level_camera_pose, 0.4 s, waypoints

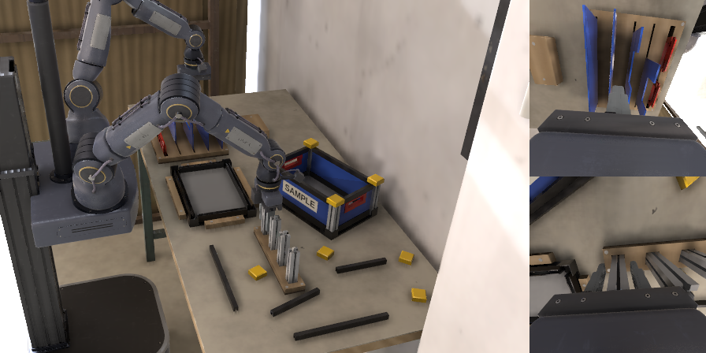R 51 1048 1386, 0 100 0, 32 0 -95, 45. L -207 939 1952, 0 100 0, -95 0 -32, 0. Base. Camera 1086, 2 54 84, 100 -4 0
R513762596500600500532500405045 L448735738500600500405500468000 B500500500

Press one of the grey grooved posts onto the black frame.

R513762596500600500532500405000 L448735738500600500406500467000
